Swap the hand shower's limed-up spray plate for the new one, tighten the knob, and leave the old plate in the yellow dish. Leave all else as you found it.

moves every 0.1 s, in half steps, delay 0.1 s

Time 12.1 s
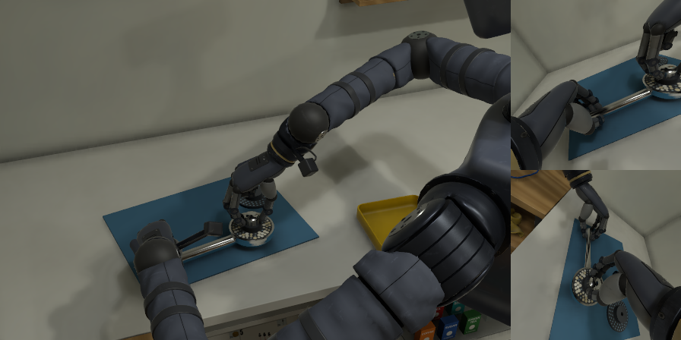C536 R496715513500600500401500486027t515526624i524568625m506568625r491540566l479539559e580657571 L461724494519591538546526415013t515469624i521441625m504439625r488440622l472444609e488685380

Rt501513497i499492498m500492498r500501499l500500499
R501500501500496500500t502525492i498487496m499487495r500500497l500500497
R501500501500492500500t503530489i498487496m499485494
R500498500500488500500r500500497l501500497
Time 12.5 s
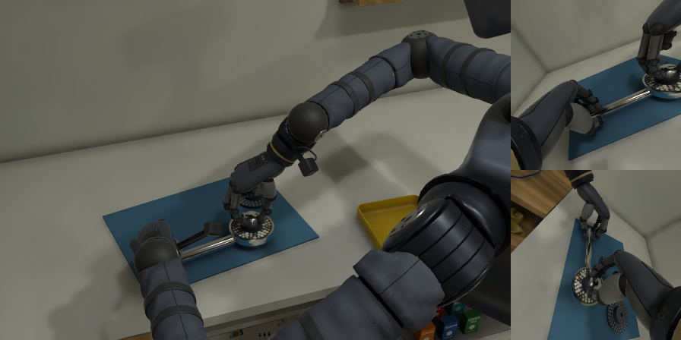C536 R496715513500600500401500484020t515529624i523563624m506566625r491540564l479539558e581657571 L461724494519591538546526415013t515469624i521441625m504439625r488440622l472444609e488685380

R500498500500474500500i499489496m500484493r500500497
R500498500500458500500t502524491i499490497m500485494l501501498e501478504
R500500500500444500500t499519494i499493498m500489496r499500497l500500498e498470504
R500498500500436500500l500500498
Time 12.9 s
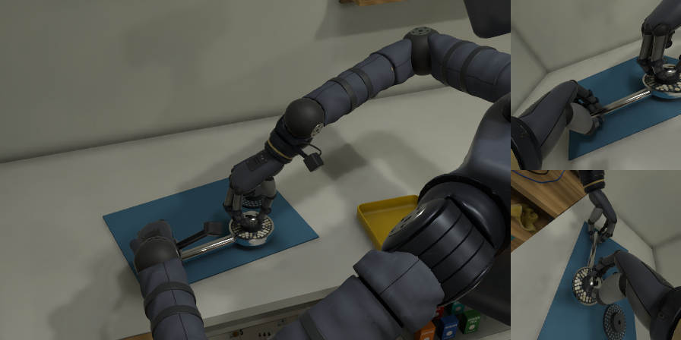C536 R496715514500600500406501466019t518529624i524562624m506565625r491540561l479539555e581655572 L461724494519591538546526415013t515469624i521441625m504439625r488440622l472444609e488685380

R500498500500432500500t498522492i498492497m499488495r500501497l500500498
R500500500500426500500t498521493i498492498m499488496r500501498l500501498
R500498500497422500500t498522492e473518481
R499498499499418499500t498525491i499490497m500487495r500501499l500501499
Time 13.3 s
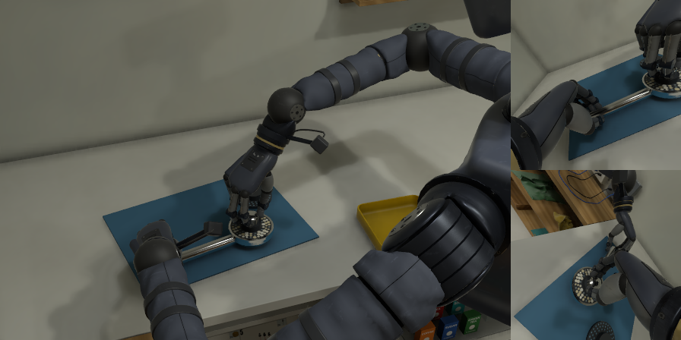C536 R496715514500600501439501421019t517529624i523562624m505565625r490541557l479540552e578655570 L461724494519591538546526415013t515469624i521441625m504439625r488440622l472444609e488685380

R499500499500408500500t498528489i499489496m500486494l500501499
R499500499500396500500r500501499e428516443
R497498497500390500500r499501499l500501499
R497498497501388499500r499502499
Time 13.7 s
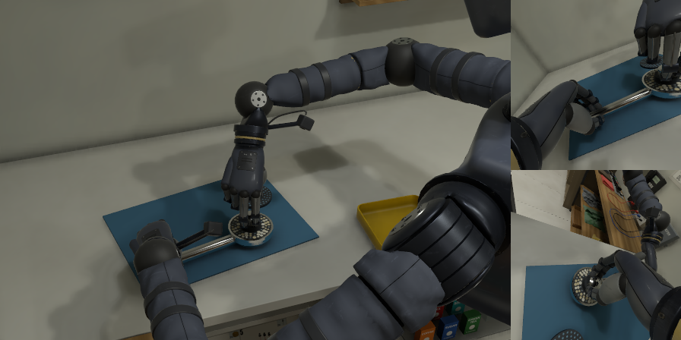C536 R496715515499600500504500400019t517529624i524561624m505564625r490542556l478541551e564658559 L460724494518591538546526415013t515469624i521441625m504439625r488440622l472444609e488685380

R499500496501388499500e414486408
R497498497501400499500
R497498497501440499500
R499498496501478499500t496527489
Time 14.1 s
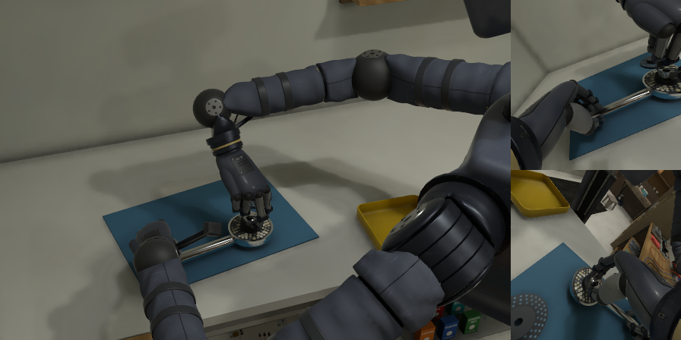C536 R496715514500600499570500429019t518530624i524562624m505565625r490543556l478542551e551656544 L460724494518591538546526415013t515469624i521441625m504439625r488440622l472444609e488685380

R500498500
hold
Rt497519494i499492498m500489496
Rt500506499i500498500m500496499
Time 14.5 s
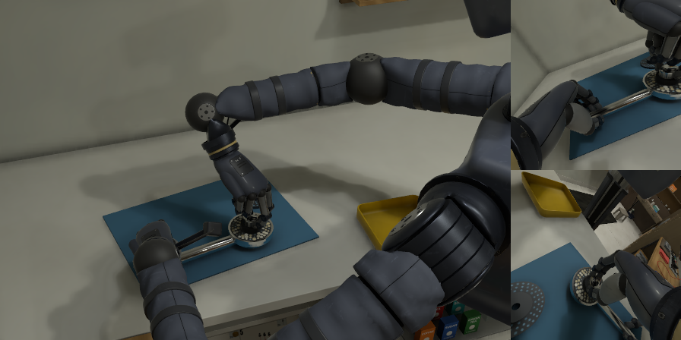C536 R496715514500600499573499432019t516530624i524562624m505566625r490543556l478542551e550656543 L460724494518591538546526415013t515469624i521441625m504440625r488440622l472444609e488685380

R500500497503504500500t501499500i500501500m500501500
R500500497503512500500t501498500i500502500m500502500
R500500497500528500500t500497500i500503500m500503500
R501500499500560500500t499496500i499504500m500504500e537506550
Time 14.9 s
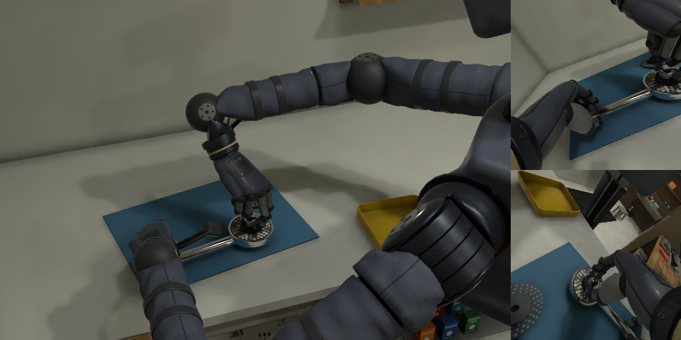C536 R496715514500600500569500427025t518527624i525565625m506568625r490543556l478542551e552657545 L460724494519591538546526415013t515469624i521441625m504439625r488440622l472444609e488685380

R501500501501590499500t498495500i499507500m500504500r500499502l500499501
R503500503500602500500t498496500i499506500r500498506l501498505e579506583
R504500502500606500500m501501500r500499504l500498504 Lt503472489i500515494m500510496r500506497
R504500502500606500500t499499500i500501500r500499506l501499506
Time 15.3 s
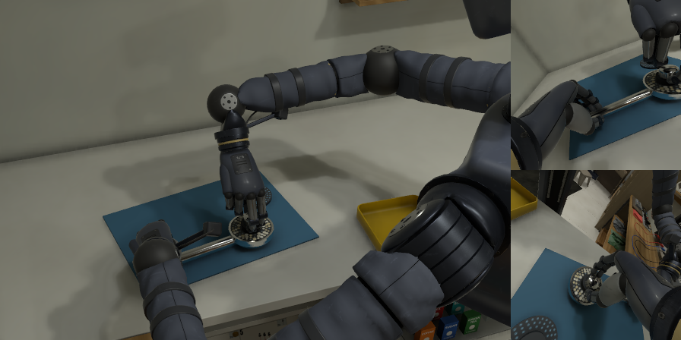C536 R496715514500600500511500401035t516521624i523572625m506572626r490541560l478540554e566658561 L460724494519591538546526415013t515469624i521441625m504440625r488440622l472444609e488685380

R503500500499602501500t499500500r500499505e573484558
R501500499499592501500l501500504e555460544
R501500499500580500500r500500502
R501500499500572500500r500500501
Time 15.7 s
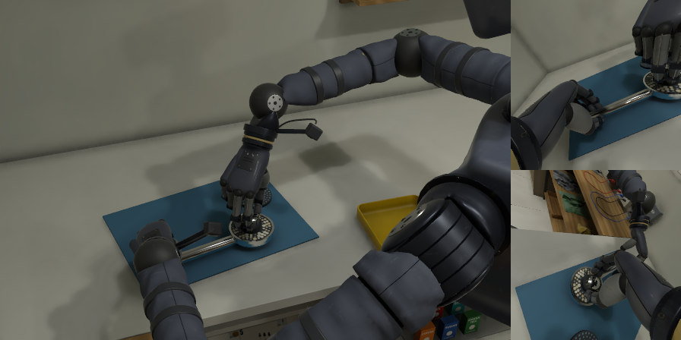C536 R496715514500600500450501414036t515521624i524572625m507572625r490540565l479539559e576654569 L460724494519591538546526415013t515469624i522442625m504440625r487440621l472444609e488685380

R501500499501566501500e508444509
R503500500499564501500
R501500499499562501500
R501500499500568500500
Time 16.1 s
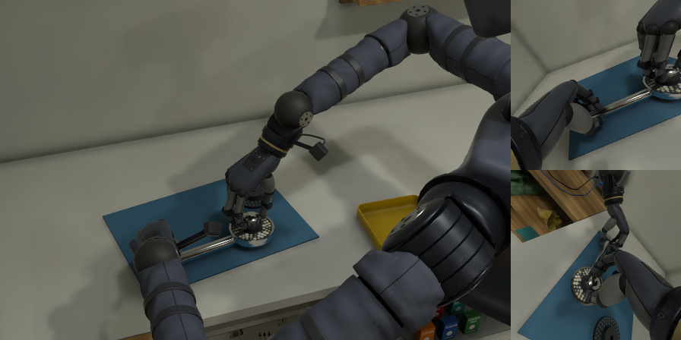C536 R496715513500600500411500454036t515521624i524572625m507572625r490540566l479539560e578643571 L460724494519591538546526415013t515469624i522442625m504440625r487441621l472444609e488685380

R499498499500574500500
R497498500500580500500e475522484
R497500500500592500500
R497500500500602500500
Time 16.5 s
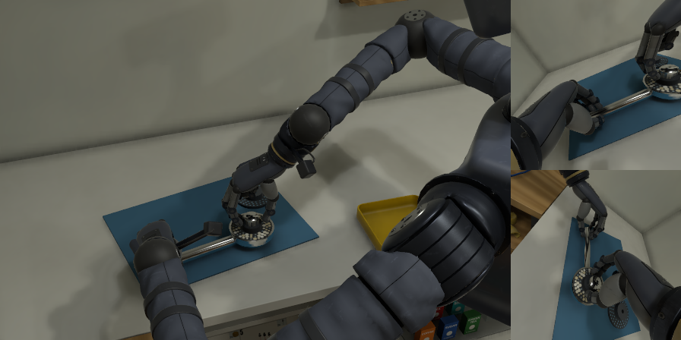C536 R496715513500600500400500507036t515521624i524572625m507572625r490540566l479539560e574648568 L460724494519591538546526415013t515469624i522442625m504440625r487441621l472444609e488685380

R497500500500606500500e434528446
R500500500501606499500
R500500500503606497500e432524432
R500500500503606497500
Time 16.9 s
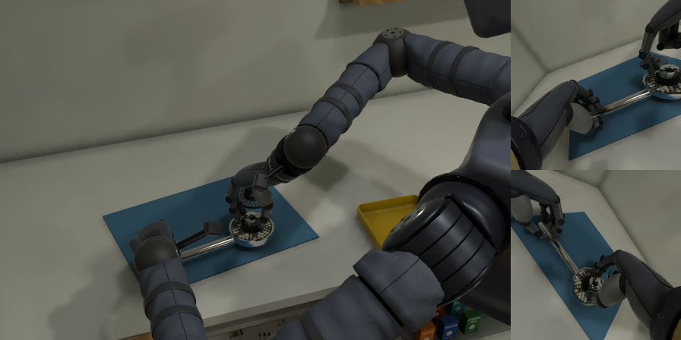C536 R496715513499600499427500568036t515521624i524572625m507572625r490540566l479539560e564653560 L460724494519591538546526415013t515469624i522442625m504440625r487441621l472444609e488685380

R500502500500606497500e439500428
R503502500500606497500e443476430
R501498501501606499500e456490435
R500498500501596499500e465502443
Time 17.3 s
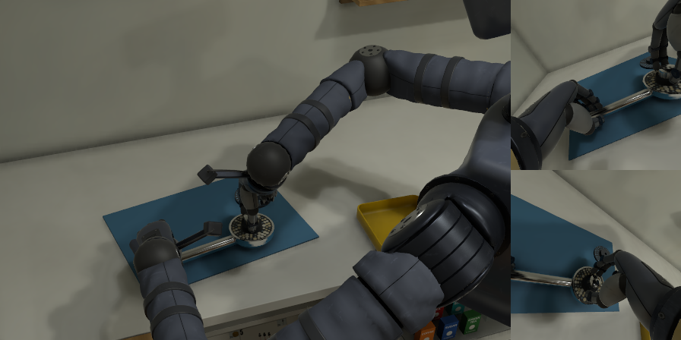C536 R495715513499600500505500600036t515521624i524572625m507572625r490540566l479539560e549653542 L460724494519591538546526415013t515469624i522442625m504440625r487441621l472444609e488685380

R503500500500558497500 Lm501511495r501504498
R501498501499520499500
hold
R500502500500500500500
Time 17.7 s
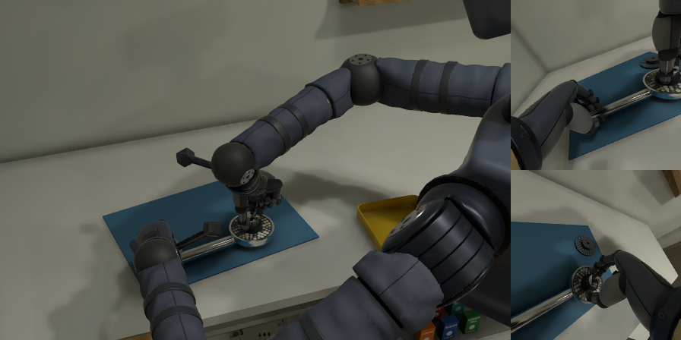C536 R496715513500600500540500592036t515521624i524572625m507572625r490540566l479539560e547654538 L460724494519591538546526415013t515469624i522442625m504440625r487440621l472444609e488685380

hold
R500500500
Rt500505500i500496500m500495500
Rt500510500i500490500
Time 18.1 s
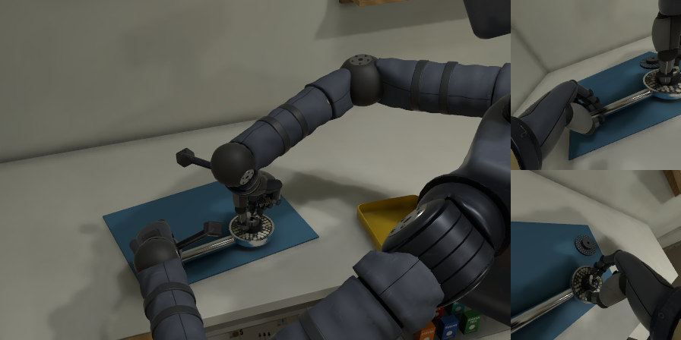C536 R496715513500600500540500592036t515521624i524572625m507572625r490540566l479539560e547654538 L460724494519591538546526415013t515469624i522442625m505440625r487440621l472444609e488685380

R501500501500498500500t500504500i500493500m500494500
R501500501500496500500t500504500i500501500m500500499
R500500500t500503499i500498499m500497499
R500500500500498500500t501512497i499493498m499494498r500500498l500500498
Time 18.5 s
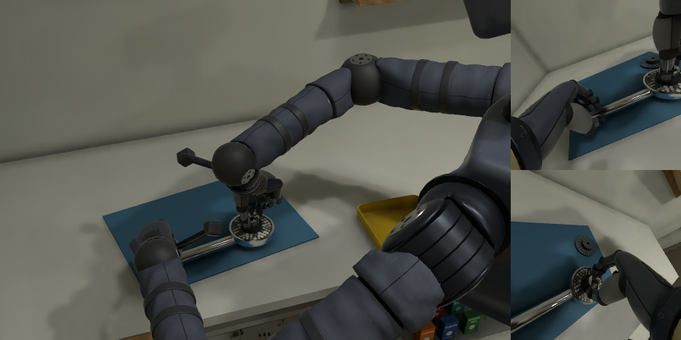C536 R496715514500600500539500592026t515527624i524567626m507568626r490540566l479539560e547654538 L460724494519591538546526415013t515469624i522442625m505440625r487440621l472444609e488685380

R500500500500496500500t502518495i499489498m499490497r500500497
R500500500500492500500t501513496i499492498m500492497r500500497l501500497
R500498500500482500500t501513496r500500497
R500498500500446500500r500500497l501501498e515490529
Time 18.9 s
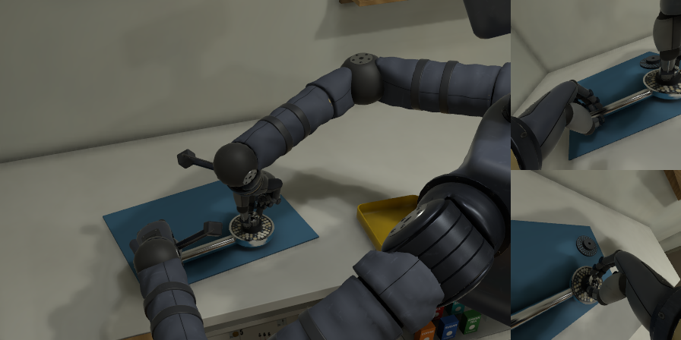C536 R496715514500600500536500593022t515529624i524566625m506567625r490540563l479539557e547654539 L460724494519591538546526415013t515469624i522442625m505440625r487440621l472444609e488685380

R500498500500412500500r500500497l500500498
R500498500500398500500i499492498r500500497l500500498
R500498500500396500500t501515496i499491498m499492497l500500498
R500498497500394500500t501517495i498490498m499491497r500501497l500501498
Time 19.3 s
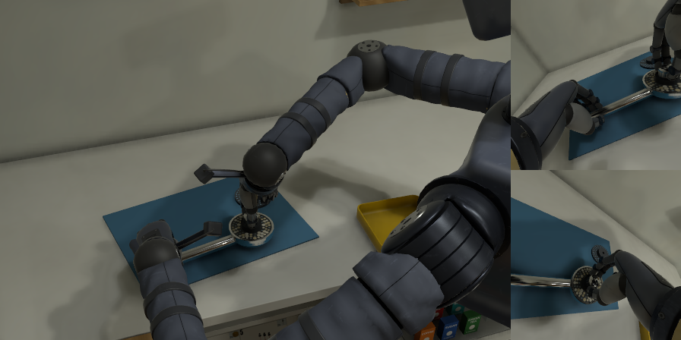C536 R496715514500600500472500596022t515529624i524566625m506567625r490540559l479540554e555648551 L460724494519591538546526415013t515469624i522442625m505440625r487441621l472444609e488685380

R501500499499394501500t502515496i499492498m500492497l500501498e560468567
R501500499497394500500t502513497i499493498m500493498l500501498 Le500494500
R501498499499396499500t502513496r500501499
R501500499500396500500t502514496l500501499 Lm500512494r501503499
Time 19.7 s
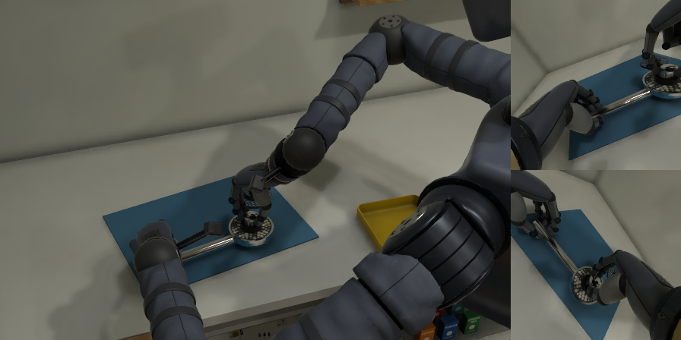C536 R496715514501600500412501548022t515528624i524565625m506566625r490541557l478541552e567642564 L460723494519591538546526415013t515469624i522442625m505440625r487441621l472444609e488684380

R501500499499398501500r500501499
R501500499499412501500t501515496i499493498r499501499e537470524
R500500500499428501500t502517495i499492498m500493497
R500500500499434499500t502518494r500501500
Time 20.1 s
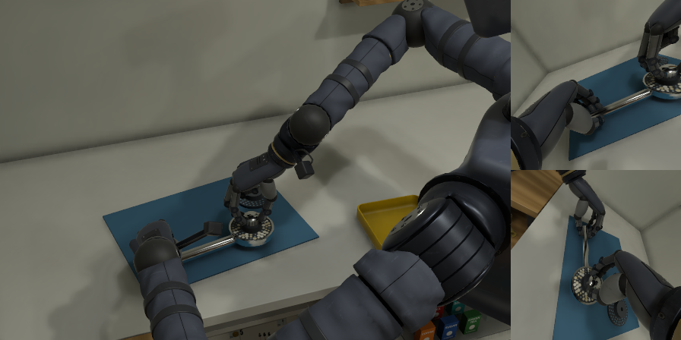C536 R496715514500600501401501488022t515529624i524565625m506566625r490542556l478542551e575638569 L460724494519591538546526415013t515469624i522442625m504440625r488440621l472444609e488684380

R500500500499440499500t501514496i499493498m501495498
R499500499499446501500
R499500499499448501500e508542509
R499500499499448501500t501517495i499493498m500494498e511574512
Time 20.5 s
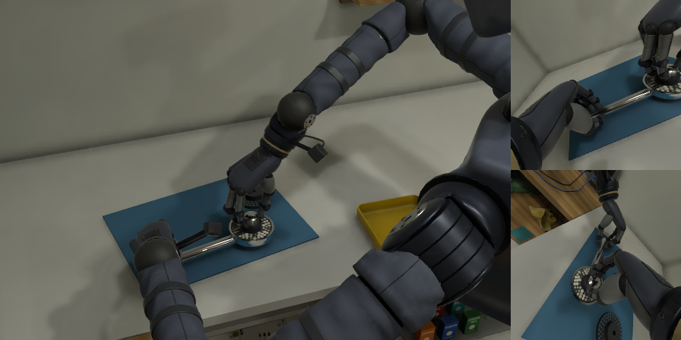C536 R496715514500600500418501443022t515528624i524565625m506566625r490543556l478542551e576636569 L460724494519591538546526415013t515469624i522442625m504440625r488440621l472444609e488685380

R500500500500440500500t501520494i499492498m499493498
R500500500500428500500t501522493i499491497
R499500499500420500500t501521493m500492497
R499500499500408500500
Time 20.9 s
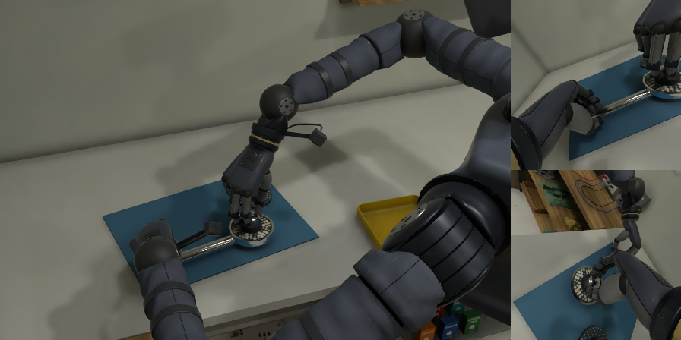C536 R496715514500600501446501416022t515528624i524565625m506565625r490543556l478542551e575647569 L460724494519591538546526415013t515469624i522442625m504440625r488440621l472444609e488685380

R499500499500398500500m500493497e433528445
R500500497499394499500
R500500497500392497500
R500500497501392499500e422498412
